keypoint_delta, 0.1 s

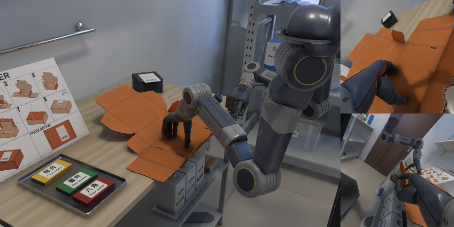R 277 599 1214, -21 92 -34, -48 -40 -78, 0, tips 33 78 94, 29 110 122, 5 40 64, -10 38 59, -22 37 55. L 47 594 1040, 0 100 -1, 49 -1 -87, 73, tips 15 -3 124, 21 -91 125, 4 -91 125, -12 -92 122, -28 -93 108. Base. Camera 1372, 1 43 90, 100 -2 0

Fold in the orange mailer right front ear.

R477494508501499499501499499t500501501i500500500m500500500r500500500l500500500 L497508501507497492502502499t500500500i500500500m498492502r500500500l500500500 B500500500
